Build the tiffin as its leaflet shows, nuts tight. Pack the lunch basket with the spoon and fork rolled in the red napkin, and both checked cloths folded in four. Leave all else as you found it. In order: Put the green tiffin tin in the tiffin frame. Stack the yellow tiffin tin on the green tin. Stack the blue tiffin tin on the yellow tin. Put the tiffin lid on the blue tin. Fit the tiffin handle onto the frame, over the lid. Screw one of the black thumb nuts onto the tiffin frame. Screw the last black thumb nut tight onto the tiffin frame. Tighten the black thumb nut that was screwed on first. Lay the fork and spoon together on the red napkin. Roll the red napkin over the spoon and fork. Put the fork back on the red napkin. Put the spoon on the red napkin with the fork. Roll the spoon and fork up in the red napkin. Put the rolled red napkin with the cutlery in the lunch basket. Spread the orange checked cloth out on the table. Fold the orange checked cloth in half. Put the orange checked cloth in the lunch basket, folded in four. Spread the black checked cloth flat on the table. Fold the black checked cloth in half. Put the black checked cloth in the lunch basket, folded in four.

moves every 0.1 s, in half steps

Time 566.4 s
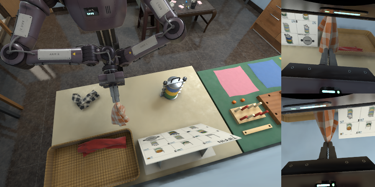C560 R473639312517549415598500520003e373605351 L469662325517549415402500480003e539596382

R501500502517500503500 L495494518518500505500
R499500503519500502500 L497492517518500505500
R499500503519500502500 L497490517520500504500
R498500501515500504500 L499492516517500503500
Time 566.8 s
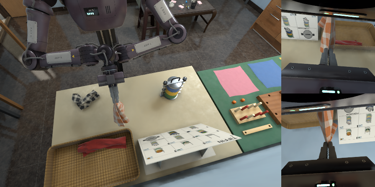C560 R472639312516562423598500520003e375623362 L469660328516562423402500480003e545612395

R498498501508500503500 L500494509510500502500
R500498500503500501500
hold
L498500501
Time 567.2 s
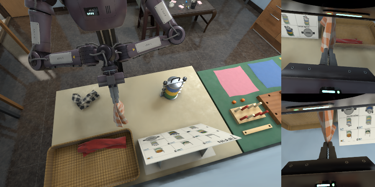C560 R472639312516564425598500520003e378627366 L469660328515564425402500480003e545617400

R499498503500500500500
hold
hold
L498498505
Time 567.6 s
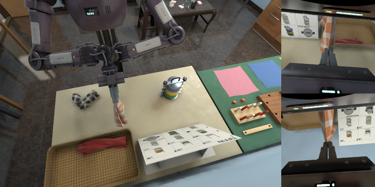C560 R472639312515564425598500520003e378627366 L469660329515564425402500480003e545616399

R498498501
hold
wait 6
L499500503500500500540
L499500503500500500540
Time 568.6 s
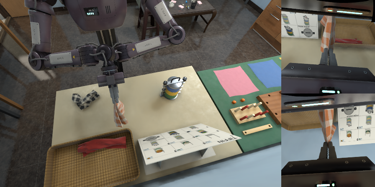C560 R472639312515564425598500520003e378627366 L469660329515564425402500480003e545616399

L499500503500500500540
L499498503500500500540
L499498503498500501540
L499498503498500501540
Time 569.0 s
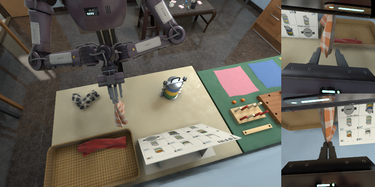C560 R472639312515564425598500520003e378627366 L469660329515564425402499480043e545616399

L501498502500500500537
hold
hold
hold
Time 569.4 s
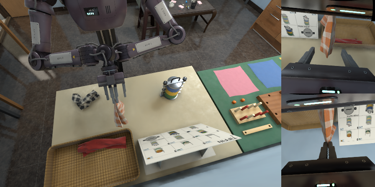C560 R472639312515564425598500520003e378627366 L469660329515564425402499480080e545616399

hold
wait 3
L502508490
L505518479
L506520477
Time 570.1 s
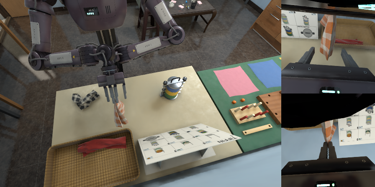C560 R472639312515564425598500520003e378627366 L470662326515564425402500480080e545617400

L506518477
L506520477
L505518478
L503510487
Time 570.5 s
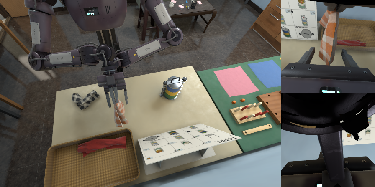C560 R472639312515564425598500520003e378627366 L471666320515564425402500480080e543620401

hold
hold
L499498503499500498490
hold
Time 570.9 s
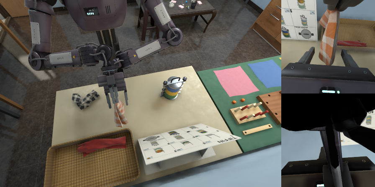C560 R472639312515564425598500520003e378627366 L471667320515564425402500480080e543620401

hold
hold
L499498503500500500490
hold
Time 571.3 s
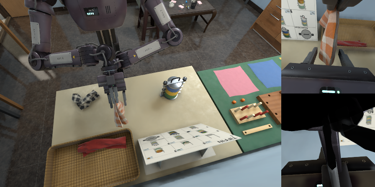C560 R472639312515564425598500520003e378627366 L471667320515564425402500480060e543620401

hold
L499500503500500500491
hold
L498498501
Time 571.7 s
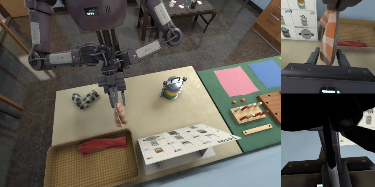C560 R472639312515564425598500520003e378627366 L471667320515564425402500480051e543620401

L498498501500500500491
hold
hold
L499498503500500500490
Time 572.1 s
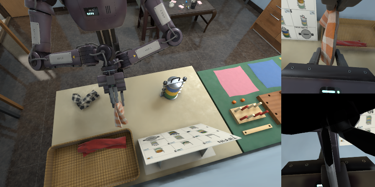C560 R472639312515564425598500520003e378627366 L471667320515564425402500480042e543620401

hold
hold
hold
L498498501498500501492
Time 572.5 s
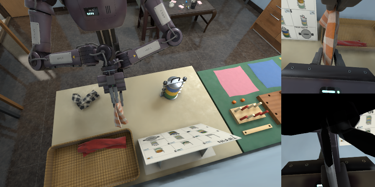C560 R472639312515564425598500520003e378627366 L471667320515564425402500480032e542620401

hold
L499500503
hold
hold
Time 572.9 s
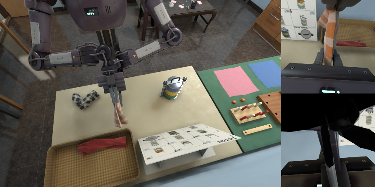C560 R472639312515564425598500520003e378627366 L471667320515564425402500480024e543620401

L499498503500500500495
hold
hold
hold
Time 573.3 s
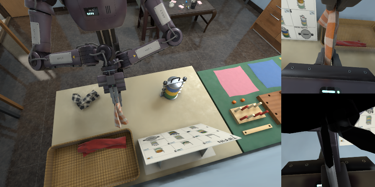C560 R472639312515564425598500520003e378627366 L471667320515564425402500480019e543620401

L499498503500500500495
hold
hold
hold
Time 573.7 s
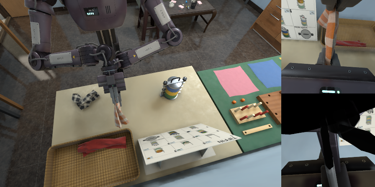C560 R472639312515564425598500520003e378627366 L471667320515564425402500480014e543620401

L498500501500500500497
L496500502500500500497
L497498504
hold
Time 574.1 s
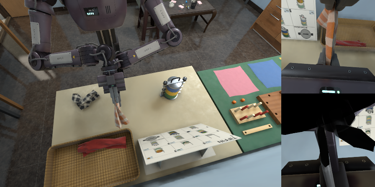C560 R472639312515564425598500520003e378627366 L471667320515564425402500480011e542620401

hold
L501498502500500500497
L499498503500500500497
hold
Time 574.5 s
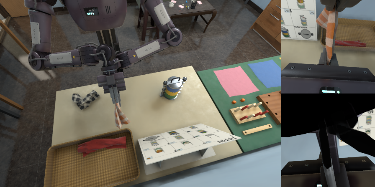C560 R472639312515564425598500520003e378627366 L471667320515564425402500480007e542620401

L498500501499500498495
hold
hold
hold
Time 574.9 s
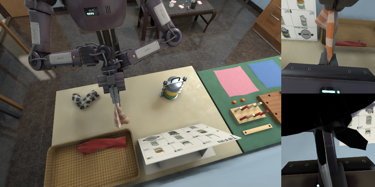C560 R472639312515564425598500520003e378627366 L471667320515564425402500480005e542620400

hold
hold
hold
hold
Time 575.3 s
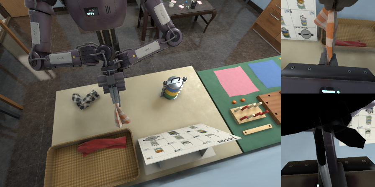C560 R472639312515564425598500520003e378627366 L471667320515564425402500480005e542620400

L499498503
hold
Le490518512
Le482530518
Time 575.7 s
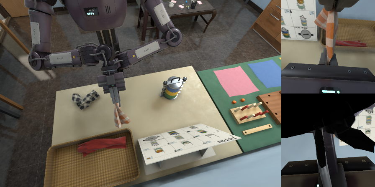C560 R472639312515564425598500520003e378627366 L471667320515564425402500480005e541621401

Le479530517
Le477530516
Le474532520
L498498501e469534522
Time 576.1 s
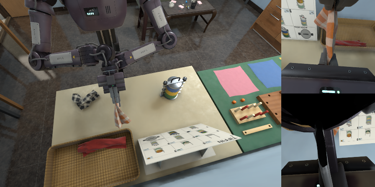C560 R472639312515564425598500520003e378627366 L471667320515564425402500480005e537628405

Le466536526
Le461538530
Le457540535
Le451540540
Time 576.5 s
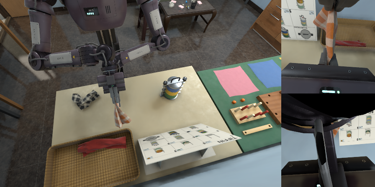C560 R472639312515564425598500520003e378627366 L471667320515564425402500480005e528636412

L497498504e444540545
R499500503504500500500 L496500506503498501500e453528527
R494502501509498500500 L494502510509496500500e471508496
R491506500513496500500 L491502513513496498500
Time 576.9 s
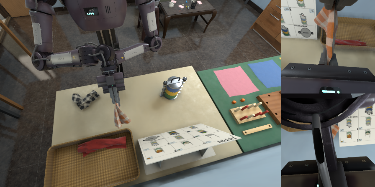C560 R472640312516567427598499521003e379630369 L470667321516567427402500479005e519641417

R491506500513496500500 L489500514515498499500
R491508500513504500500 L491500513515504499500
R491506500513514498500 L495500513515512499500
R492506502514518497500 L499498516515518499500
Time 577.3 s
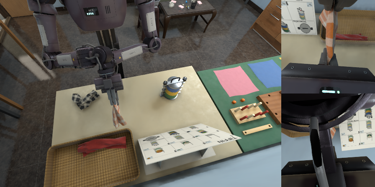C560 R469642311514574435598496517003e385637377 L468668323515575435402504482005e518640414

R490504503514518497500 L501498515513520498500
R490506503514518497500 L503498514513520498500
R491506500513520498500 L503498514513520496500
R490506498514520497500 L504498512513518496500
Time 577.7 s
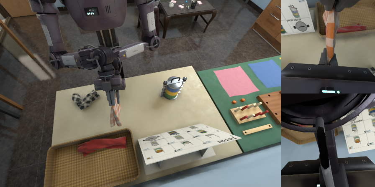C560 R468643311507581442600493502003e391638379 L469668326507581442400507498005e517643421

R490504498513520496500 L504498509513518496500
R489506501513520494500 L504498509513520496500
R490504503513520494500e515500499 L504498509513520494500
R489506501513520494500 L506498508512520492500
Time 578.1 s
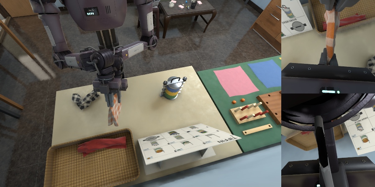C560 R465645311502587450598490486003e396639380 L470668327502587450401510513005e514645425

R491506500513520494500 L507496505512520492500
R491506500512520492500 L507496505513520491500
R489506501512520492500 L509498505513520491500
R489506501511520490500 L510496502512520492500
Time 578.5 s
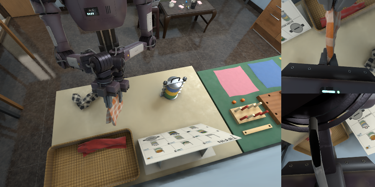C560 R463647310500591459595486470003e399639381 L472667328501591459405514529005e511645424

R489506501511522490500 L508496503511522490500
R489506501511520490500 L509494500510522488500
R491506500509520491500 L510494497511520490500
R491506500508522489500 L510494497511520490500
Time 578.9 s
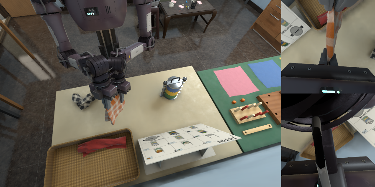C560 R461648310501594466587482455003e402640383 L474667328501594466413518546005e510645421

R489504501510522488500 L509496496508520489500
R489506501510520488500 L510494493507520488500
R489506501507520488500 L510494493507522488500
R489506501505522488500 L510494493507522488500
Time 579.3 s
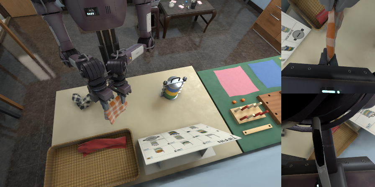C560 R459650309505596472577478440003e404640385 L476666326505596472423521560005e509644417

R491506500507522488500 L509494491507522488500
R491506500506522486500 L508492489506522486500
R489506501505522487500 L507492488506522486500
R489506501505522487500 L507494488505522487500
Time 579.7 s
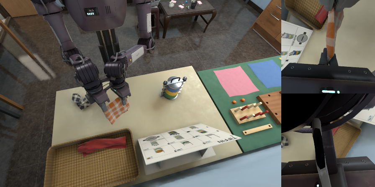C560 R457652309511596476563475427003e405641388 L478665323511597476437525573005e509642412

R491504500505522487500 L505494487505522487500
R491504500502522490500 L504496485501522488500
R490506503499522494500 L502500481497522495500
R489508501496522497500 L499504480496522497500
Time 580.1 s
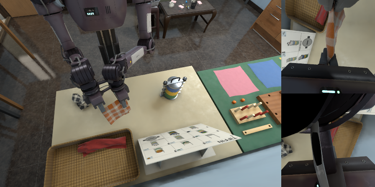C560 R455653309514596475547471417003e404643390 L479664319514596475452529583005e509641410

R491506500495522498500 L497506481496522497500
R489506501495522498500 L497506479495522498500
R489506501496522497500 L497504479495522498500
R491506500496520497500 L495504480495522498500
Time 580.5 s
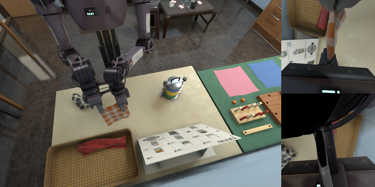C560 R453655308511595470532468411003e398643390 L479666314511595470467532589005e506641410

R491506500496522500500 L494506478495522498500
R494504501497516499500 L495504485496516500500
R496500502
R500498504500502500500
